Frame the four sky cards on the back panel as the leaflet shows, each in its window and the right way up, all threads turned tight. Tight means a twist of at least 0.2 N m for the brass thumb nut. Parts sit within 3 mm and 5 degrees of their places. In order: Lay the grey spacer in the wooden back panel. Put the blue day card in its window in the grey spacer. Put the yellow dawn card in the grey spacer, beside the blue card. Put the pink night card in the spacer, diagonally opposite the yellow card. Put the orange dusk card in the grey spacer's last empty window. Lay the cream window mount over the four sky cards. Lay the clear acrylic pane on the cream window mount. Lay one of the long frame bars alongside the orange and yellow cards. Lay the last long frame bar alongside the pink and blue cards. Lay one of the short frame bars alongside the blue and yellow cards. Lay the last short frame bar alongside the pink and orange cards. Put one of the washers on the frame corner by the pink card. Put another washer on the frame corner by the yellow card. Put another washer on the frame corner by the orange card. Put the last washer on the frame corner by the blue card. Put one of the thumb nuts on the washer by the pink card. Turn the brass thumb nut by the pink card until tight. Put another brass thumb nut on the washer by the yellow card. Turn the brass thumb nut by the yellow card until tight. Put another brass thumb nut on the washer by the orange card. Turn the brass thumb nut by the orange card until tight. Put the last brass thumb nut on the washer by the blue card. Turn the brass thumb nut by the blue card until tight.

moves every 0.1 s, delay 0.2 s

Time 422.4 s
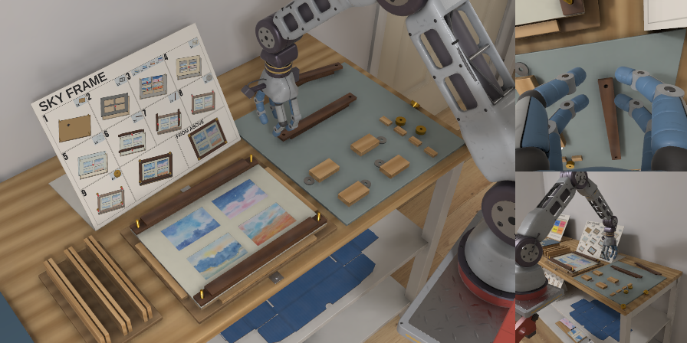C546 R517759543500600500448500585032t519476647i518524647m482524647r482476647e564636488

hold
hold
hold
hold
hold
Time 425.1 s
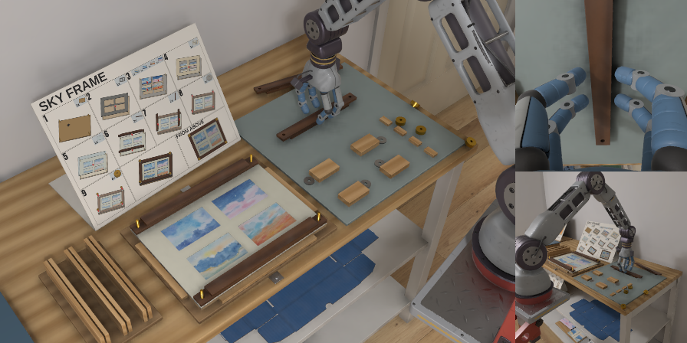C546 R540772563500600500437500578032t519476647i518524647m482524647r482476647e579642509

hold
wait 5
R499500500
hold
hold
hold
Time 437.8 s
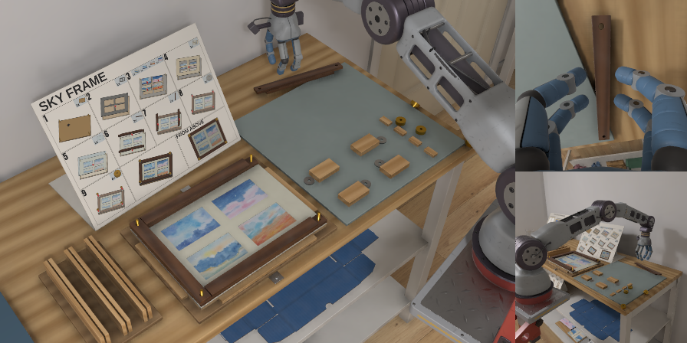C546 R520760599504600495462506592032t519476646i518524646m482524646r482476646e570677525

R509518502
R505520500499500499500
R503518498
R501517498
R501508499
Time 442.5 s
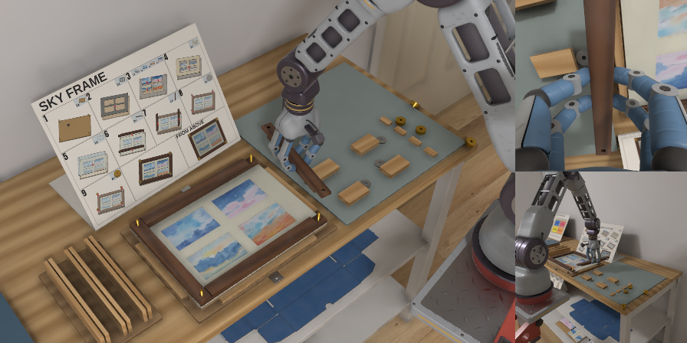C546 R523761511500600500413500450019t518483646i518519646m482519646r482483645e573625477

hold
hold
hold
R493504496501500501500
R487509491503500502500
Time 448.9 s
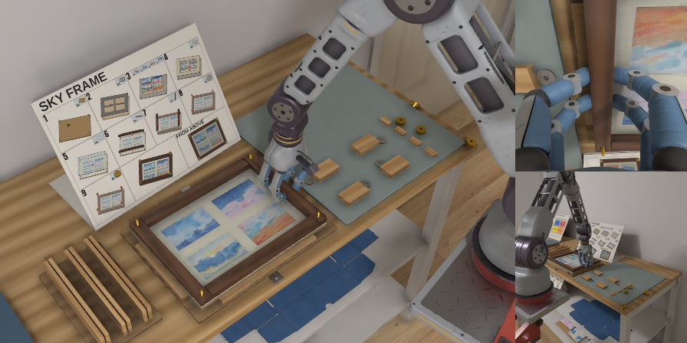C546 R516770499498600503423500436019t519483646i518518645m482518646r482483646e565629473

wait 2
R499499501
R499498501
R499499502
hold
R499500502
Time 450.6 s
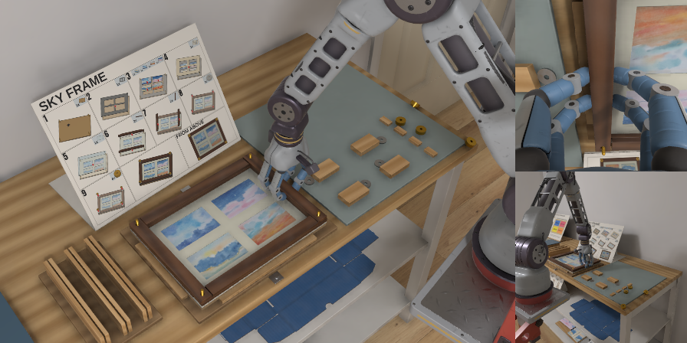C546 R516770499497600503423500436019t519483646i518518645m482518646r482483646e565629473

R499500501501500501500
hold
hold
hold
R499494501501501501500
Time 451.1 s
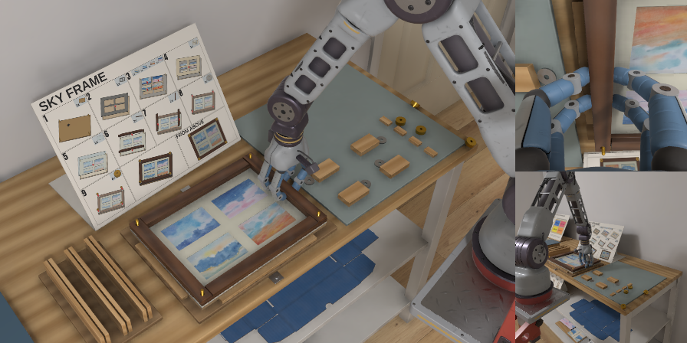C546 R516770499497600503423500436019t519483646i518518645m482518646r482483646e565629473

R499487501
R499483501
R499483502
R501484503
R503486504
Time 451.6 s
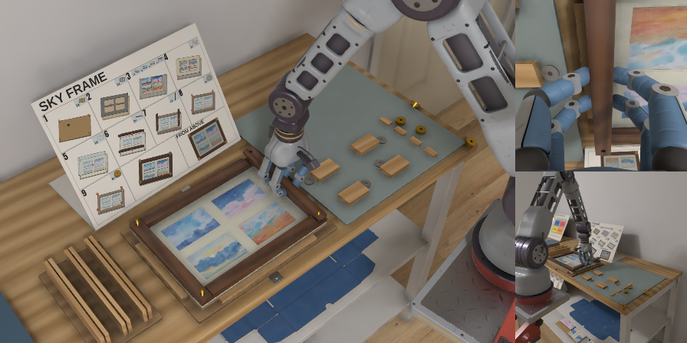C546 R516767499497600504423500436019t519483646i518518646m482518645r482483645e567626472

R508491506
R512496507i499460477m499461477r499538477
R509498504
hold
R500500500
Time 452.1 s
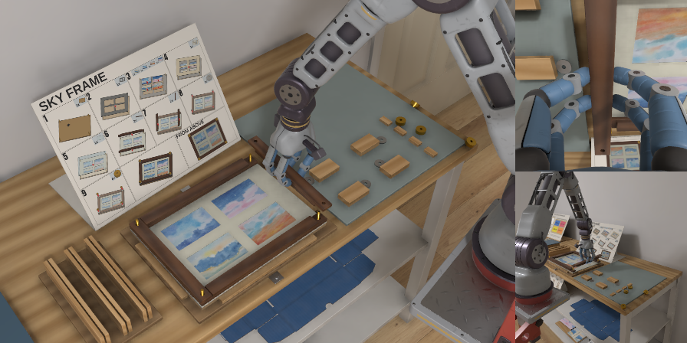C546 R519761501496600504423500436019t519483646i518519646m482518645r482483645e572623471

hold
R499501500500500499500
R496503496498499497500
R492506493495498496500
R490507493494499495500
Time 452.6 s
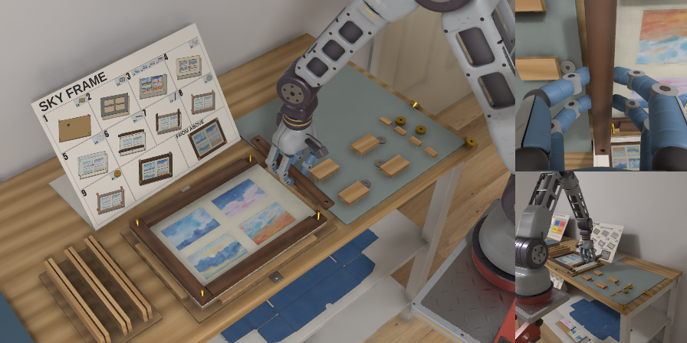C546 R520761501497600504423500436019t519483646i518519646m482518645r482483645e572623471

R491508494495499496500
R495508496
R499507498
R500504500
R500502500
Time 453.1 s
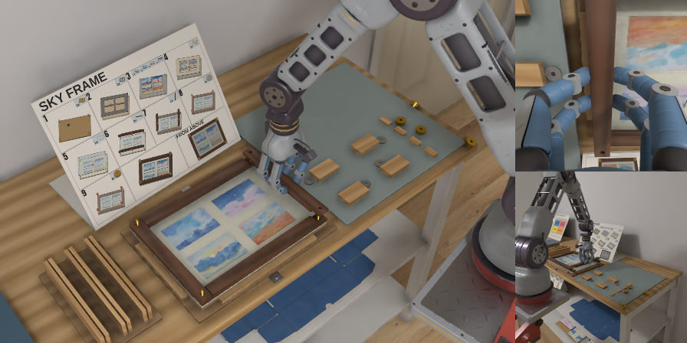C546 R517765498503600496424500435019t519483646i518519646m482518645r482483645e566627473

R500501499499500499500
R500500499
hold
R501501500
R501502500
R501504500
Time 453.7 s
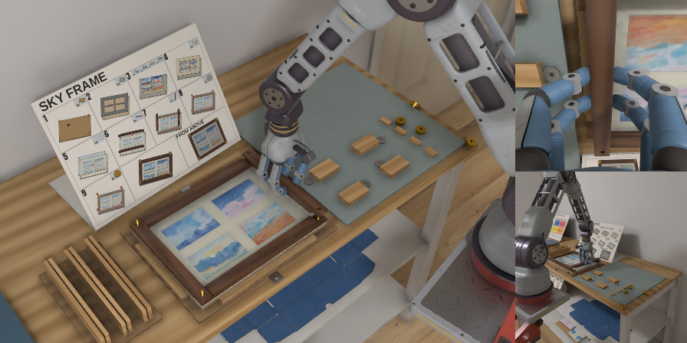C546 R516766498503600496424500435019t519483646i518519646m482518645r482483645e566628474

R501505500
R501505500
R501505500
R501505500
R501505499
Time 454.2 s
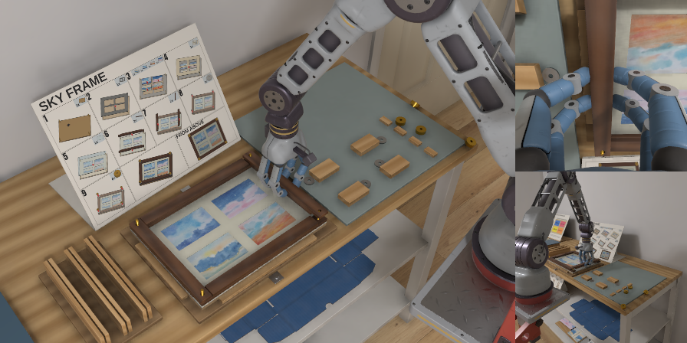C546 R517767498503600496424500435019t519483646i518519646m482518645r482483645e565629474

R500505499
R500505499
R501505500
R501503500
R500500500500500500500
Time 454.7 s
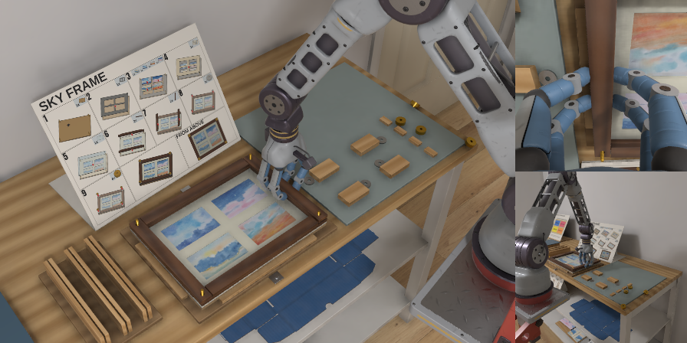C546 R517770498503600496424500435019t519483646i518519646m482518645r482483645e563630475

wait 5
Rt499526487i500461478m500463479r500537479
R501500500t500513495i500480492m500481492r500519492
Rt501500500i500499500m500499500r500501500
Rt500499500i500501500m500500501r500500501
Rm500499500r500499500
Rt500500499m500500499
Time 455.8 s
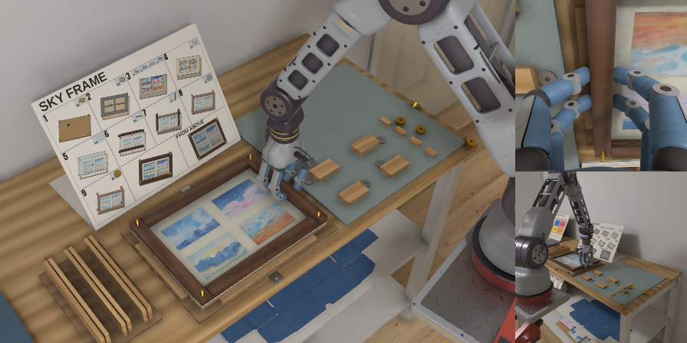C546 R517770498503600496424500435022t519482646i518520647m482520646r482482646e563630475

Rt500499499i500500499r500500499
R500501500500500499500t500497500i500502500m500502500r500498500
Rt500497500i500502500m500502500r500498500
Rm500503500
R500500500
R500492500501500501500
R501480500502500502500t500501500
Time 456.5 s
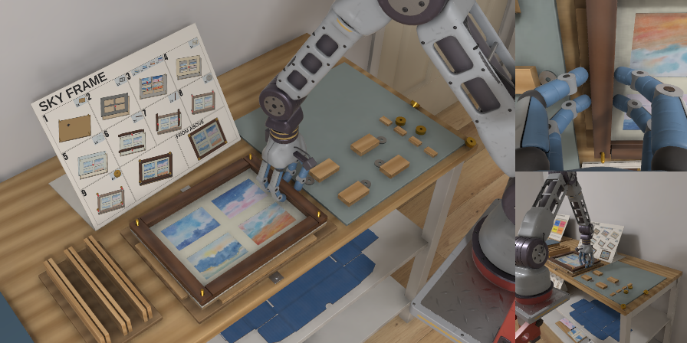C546 R517770498504600496424500435029t519478646i518523646m482522645r482479646e563631475

R511476507503508503500t500499500m500500501r500499500
R527484520502519502500t500499501i500501500m500500501r500498500
R540493530501528501500t500498501m500500501
R546500535501533500500
R549502537500535500500
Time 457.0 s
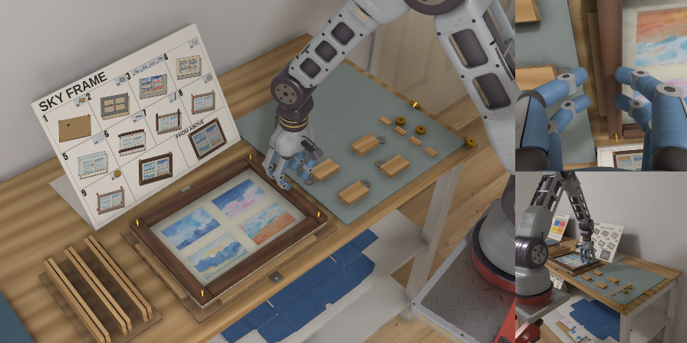C546 R520763501500600499419500441029t519478646i518523646m482524646r482478646e571624474

R549503537500536500500t499499500
R549503537500536499500
R549503537500535499500
R549503537501535499500r500499500
R549503537501536499500
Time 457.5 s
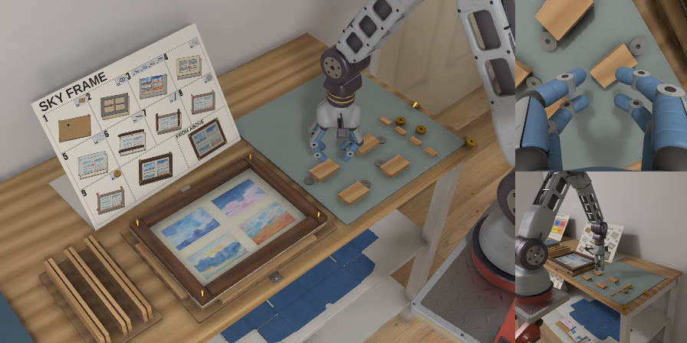C546 R548763522499600499400499507032t518476647i518524646m482524646r482477646e585622485

R549503536500535499500
R547503535500534500500
R539503529501528500500
R528502522501520499500
R516501512500511499500
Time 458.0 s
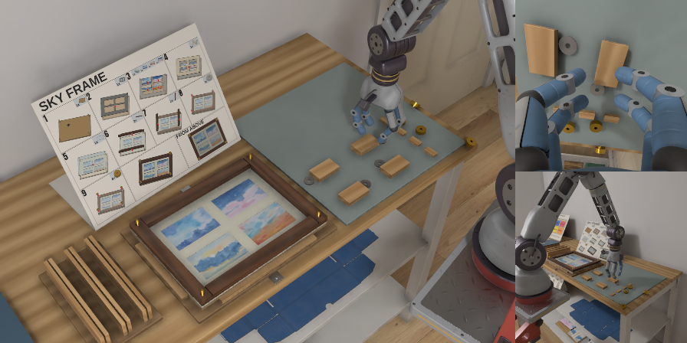C546 R574765541499600499425500566032t518476646i518524646m482524646r482476646e598623496

R506500505
R500500501501501500500
R499500500
hold
Rr500499500
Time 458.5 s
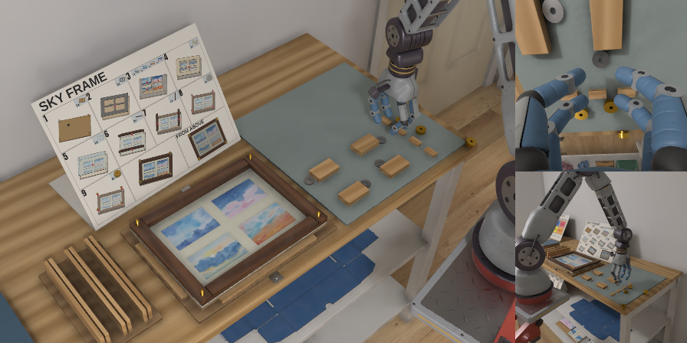C546 R582765548500600500440500580032t518476646i518524646m482524646r482476646e602624499

R499505499t500504500i500497500m500497500r500503500
R497513498t500505500i500495500m500496500r500504500
R497517498t500505500m500496500
R498515499t500505500i500495500m500496500r500504500
R499512499i500496500m500496500r500504500
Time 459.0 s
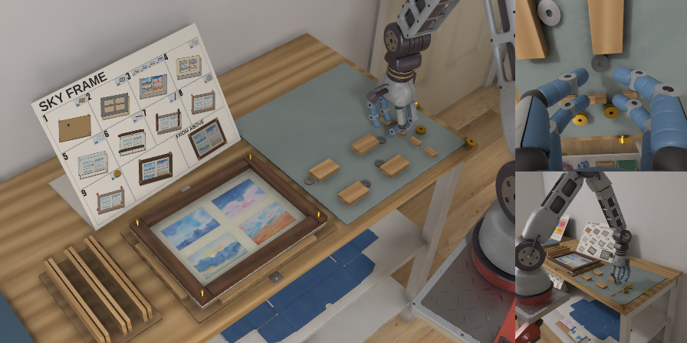C546 R582768547500600500440500580027t518479646i518522646m482522646r482478646e601625501

R499511500m500496500
R500507500m500499500r500501500
R500503500t500505498i500493498m500494498r500506498
Rt500509497i500487495m500488495r500512496
Rt500511496i500485494m500486494r500514495
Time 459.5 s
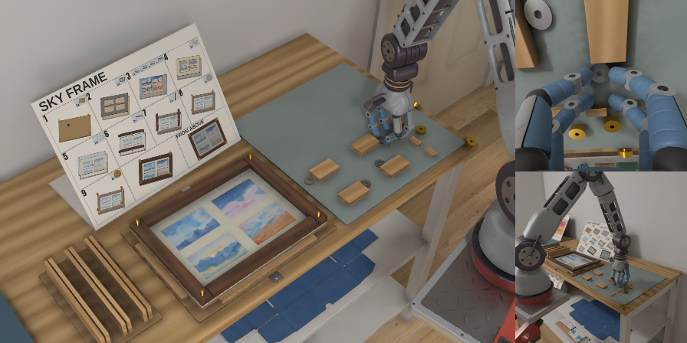C546 R581774547500600500440500580017t518484646i518517646m482517646r482482646e599629505

Rt500505499i500493498m500495499r500505499
R500501500t500503499i500495498m500502501r500498501
R500502500t500501499i500497499m500505502r500495502
R500500500t501500500i500499499m500506502r500494502
Rm500505502r500495502
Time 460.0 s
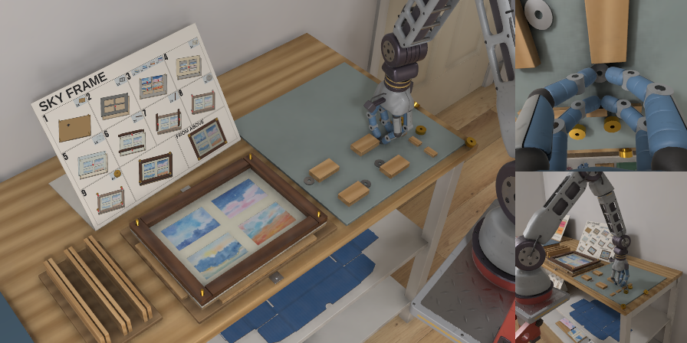C546 R581774547500600500440500580009t518487645i518513646m482508643r482491643e599629505

hold
hold
hold
Rt499500500
hold
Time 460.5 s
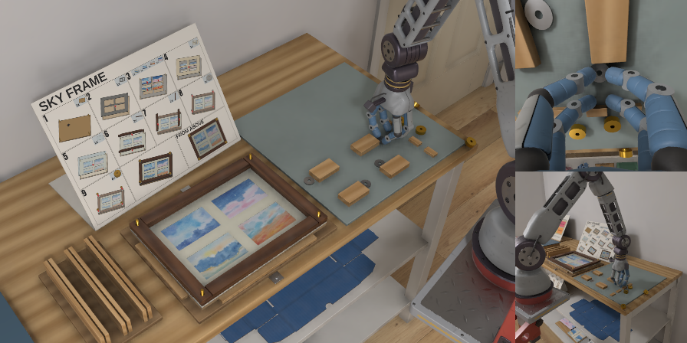C546 R581774547500600500440500580010t519487646i518513645m482513645r482486646e599629505

Rt500503498i500495498m500495498r500504498
Rt500505498i500492497m500493497r500507497
R500500500499500499500
hold
R500500500500500500500t500506498
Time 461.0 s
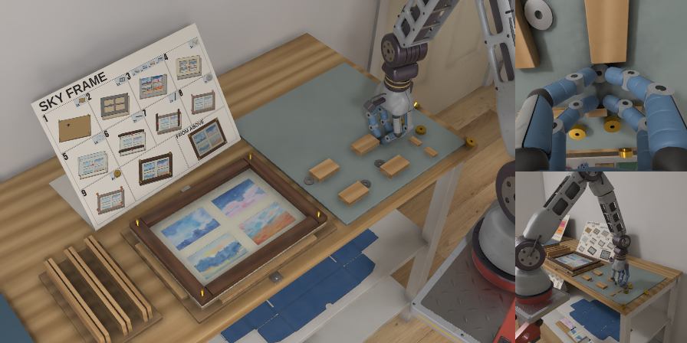C546 R581774547500600500440500580009t519487645i518512645m482508643r482490644e599629505

hold
hold
R499489500
R494479498
R476479493
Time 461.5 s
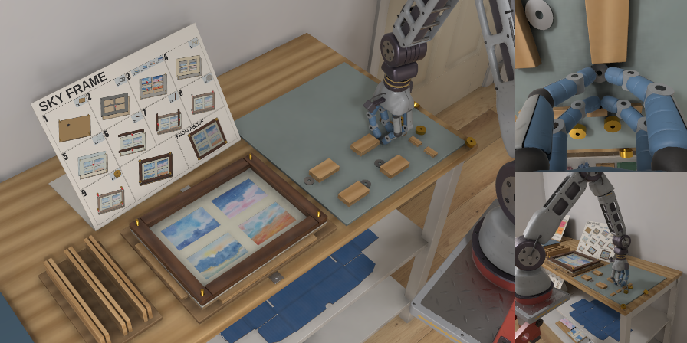C546 R581774547500600500440500580009t519487646i518512645m482507643r482492643e599629505

R457487489
R447490486
R445491484
R443492484
R443492484
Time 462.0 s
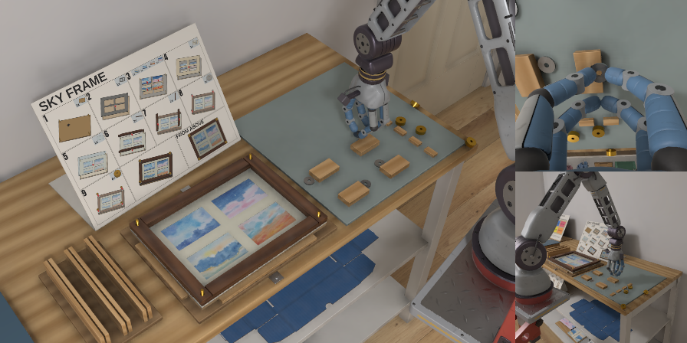C546 R562765542501600500440500580009t519487646i518512645m482507643r482492643e593625497

R444492484
R444492484
R444493484
R444492485
R446492485
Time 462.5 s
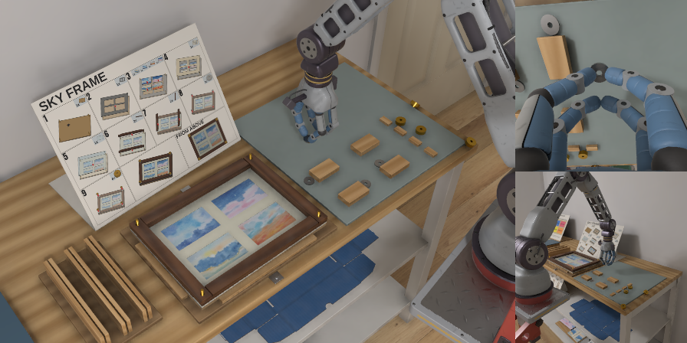C546 R532761533501600500440500580009t519487646i518512645m482507643r482492643e579628490

R450493486
R461495489
R473497493
R487498497
hold
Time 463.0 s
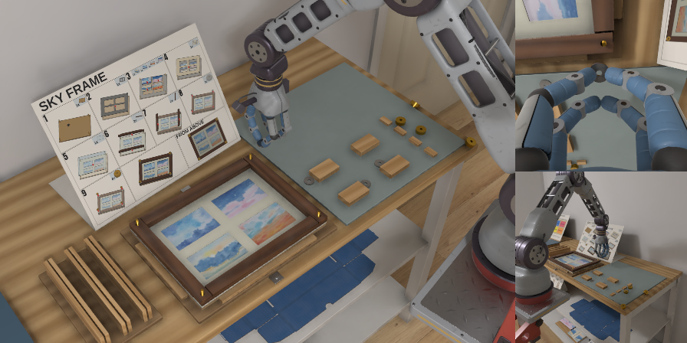C546 R507757526501600500440501580009t519487646i518512645m482507643r482492643e566633485

R500499500
hold
R499501499
R495506497
R490511495
R491512495
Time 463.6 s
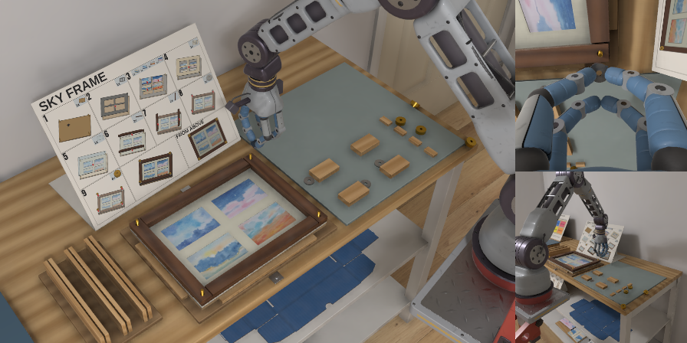C546 R504757525500600500440500580009t519487646i518512645m482507643r482492643e564634484

R495510497
R498505498
hold
hold
hold
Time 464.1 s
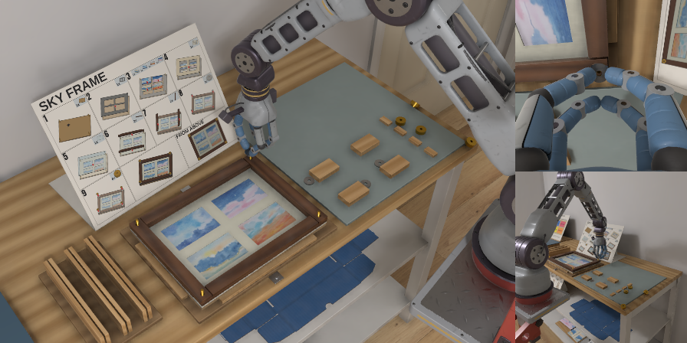C546 R501762523500600500440500580009t519487646i518512645m482507643r482492643e561637484

hold
R500502500
R500504500
R500506500
R501506500
R500506500
R500505500
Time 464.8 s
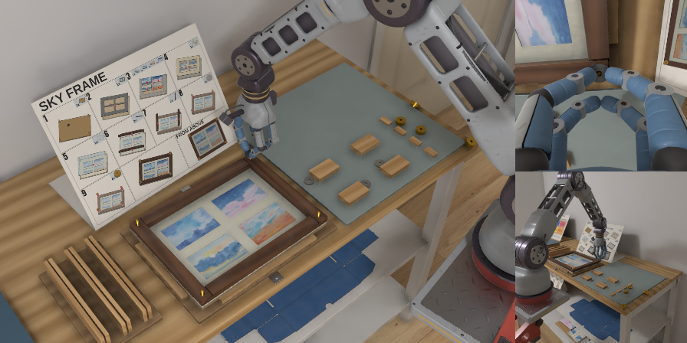C546 R501764523500600500440500580009t519487646i518512645m482507643r482492643e560638485

R500505500
R500505500
hold
R500500500
hold
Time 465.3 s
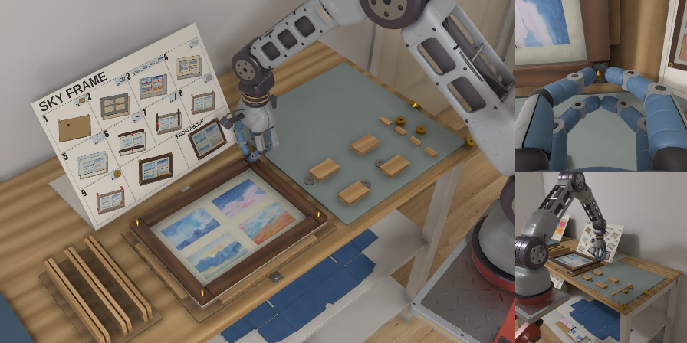C546 R501766523500600500440500580009t519487646i518512645m482507643r482492643e559639485

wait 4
Rm500499500
Rt500504499i500494498m500501501r500499501
Rt500501500i500499500m500505502r500496502
Rt500497501i500502501m500508503r500493503
R500499500i500503502m500508503
R500490500500498500500t500496501i500503501m500505502r500496502
R501480499500495500500
R506481496500479500500t500499500
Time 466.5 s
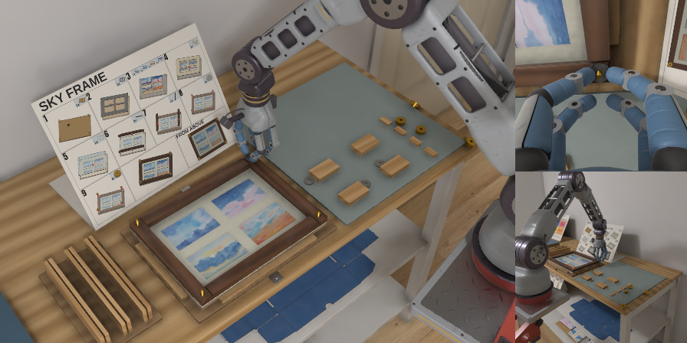C546 R501766523500600500440500580012t519486646i518514646m482514646r482486646e559639485

R512491492500459500500
R515498490500447500500t500501500
R516500490500444500500
R516502490500443500500
R516503490500443500500
